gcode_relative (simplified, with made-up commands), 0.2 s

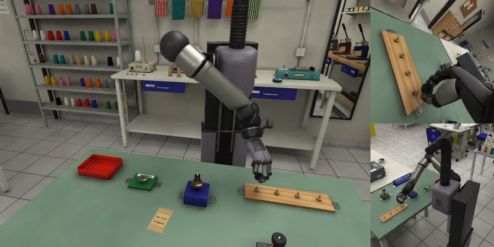R 460 35 72, 0 0 -100, 97 26 0, 21, tips 13 22 104, 20 55 105, 6 55 105, -8 36 47. Base. Camera 1029 -160 501, -91 -5 -42, -5 100 0

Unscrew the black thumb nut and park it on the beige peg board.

G91 G1 X0.0 Y-0.3 Z-0.6 A0.0 B0.0 C0.0 S5.4
